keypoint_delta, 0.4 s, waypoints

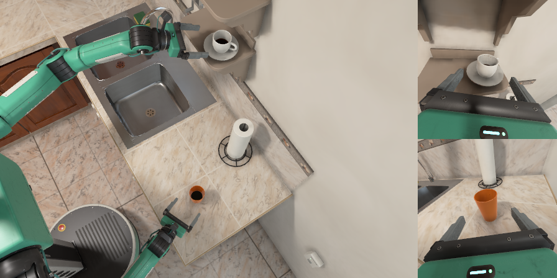R -24 1429 259, 52 34 79, 83 0 -55, 110. L 17 908 749, 92 30 25, 26 0 -97, 110. Camera 1519, 5 92 38, 100 -5 0

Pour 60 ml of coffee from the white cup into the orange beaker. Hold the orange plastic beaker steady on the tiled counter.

R470478456496501501503503496 L445488486498503498500503499
